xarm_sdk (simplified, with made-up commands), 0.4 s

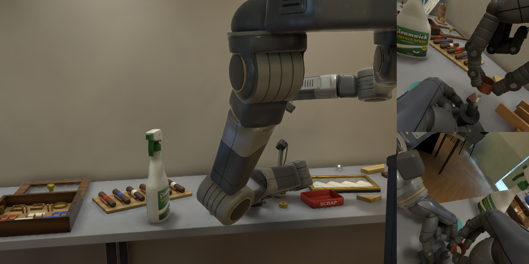R 508 -141 120, 0 0 -100, -9 100 0, 12, tips 16 33 123, 24 61 125, 5 61 125, -10 42 56, -22 42 51. L 503 -137 34, 63 -52 -58, -64 -77 -1, 12, tips 15 -29 124, 15 -66 125, 7 -45 63, -10 -42 56, -22 -42 51. Base. Camera -469 762 487, 79 -58 -20, -60 -80 -3
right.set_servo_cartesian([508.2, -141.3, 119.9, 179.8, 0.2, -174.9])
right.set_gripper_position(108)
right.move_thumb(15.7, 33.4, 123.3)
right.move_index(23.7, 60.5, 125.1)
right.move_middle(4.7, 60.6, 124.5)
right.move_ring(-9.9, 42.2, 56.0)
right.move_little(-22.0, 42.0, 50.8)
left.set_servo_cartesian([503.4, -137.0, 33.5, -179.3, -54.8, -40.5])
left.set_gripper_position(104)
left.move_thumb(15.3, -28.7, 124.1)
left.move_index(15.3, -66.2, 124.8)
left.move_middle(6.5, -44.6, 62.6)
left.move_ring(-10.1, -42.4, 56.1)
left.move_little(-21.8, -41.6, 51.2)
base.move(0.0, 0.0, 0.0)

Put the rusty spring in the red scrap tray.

right.set_servo_cartesian([490.5, -161.2, 138.3, 179.8, 0.1, -184.6])
right.set_gripper_position(0)
right.move_thumb(15.5, 51.5, 116.9)
right.move_index(21.5, 48.5, 120.6)
right.move_middle(5.9, 51.2, 120.6)
right.move_ring(-10.0, 42.8, 55.9)
right.move_little(-21.6, 42.1, 50.6)
left.set_servo_cartesian([503.4, -136.9, 33.6, -179.4, -54.8, -40.5])
left.set_gripper_position(125)
left.move_thumb(15.1, -26.2, 124.3)
left.move_index(15.0, -68.8, 124.8)
left.move_ring(-10.6, -41.9, 56.6)
left.move_little(-21.2, -40.8, 51.8)
base.move(-0.2, 0.0, 0.0)
